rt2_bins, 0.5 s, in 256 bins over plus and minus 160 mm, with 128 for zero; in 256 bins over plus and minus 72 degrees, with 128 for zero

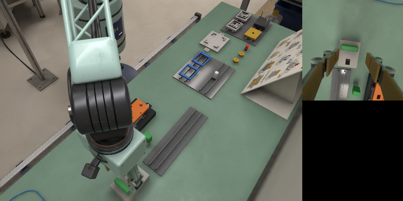R 767 -594 1018, -1 1 -100, -100 -1 1, 77. Camera 971 -724 1676, -37 46 -81, 77 63 1

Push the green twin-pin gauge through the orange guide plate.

0 135 118 128 128 128 128 142
